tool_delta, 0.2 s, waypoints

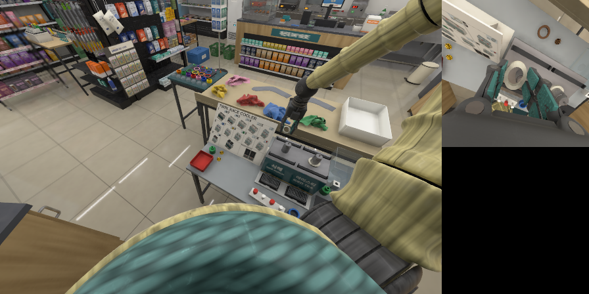R 357 546 585, 0 100 1, 94 1 -35, 40. Base. Head -21 50. Camera 850, 0 77 64, 100 0 0

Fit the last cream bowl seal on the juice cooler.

R466527519499499500499 B500500500 E500500
